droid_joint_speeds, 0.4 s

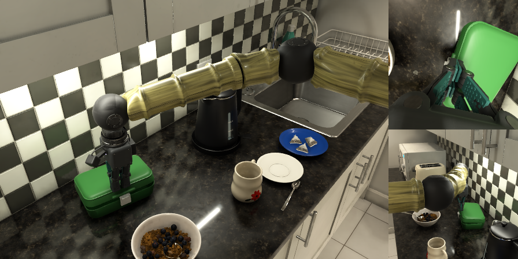R joints 89 51 81 69 91 80 -12, 892 -493 98, 4 -2 -100, 51 -86 3, 0. Torso joints 772. Camera 724 210 751, -4 -82 -56, -100 5 0

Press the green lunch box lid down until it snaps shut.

[0.00, 0.00, 0.00, 0.00, 0.00, 0.00, 0.00, 0.96, 0.000]
